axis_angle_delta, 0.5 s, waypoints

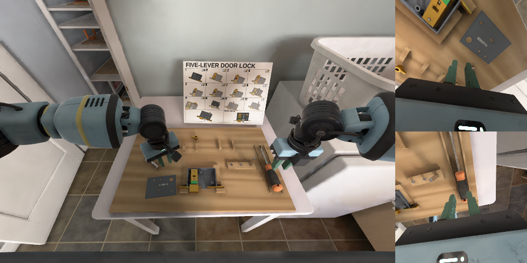R 433 -276 850, 0 0 -100, 1 -100 0, 26. L 473 119 810, 1 0 -100, -52 86 0, 19. Base. Head 0 48. Camera 204 0 1276, 67 0 -74, 0 -100 0

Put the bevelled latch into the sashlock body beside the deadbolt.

right position: 0.0 0.0 0.0
left position: 2.7 7.2 -1.4; rotation: -0.01 0.00 1.00 20.6
base: 0.0 0.0 0.0
head: 0.1 0.0
